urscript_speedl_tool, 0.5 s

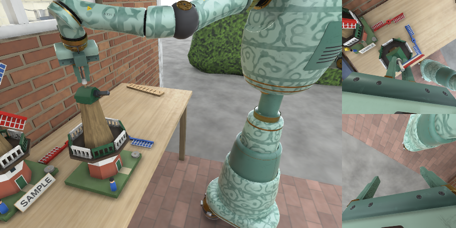R 717 443 1118, 1 100 -1, -89 0 -45, 110. L -294 225 616, -17 93 31, 87 0 49, 15. Base. Camera 1402, 0 51 86, 100 1 0

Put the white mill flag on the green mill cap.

speedl(in_tool([0.000, 0.000, 0.000, 0.00, 0.00, 0.00]), a=5) # right
rq_move(0) # right
speedl(in_tool([-0.008, 0.000, 0.023, 0.00, 0.00, 0.00]), a=5) # left
rq_move(255) # left
set_base([0.000, 0.000, 0.000])
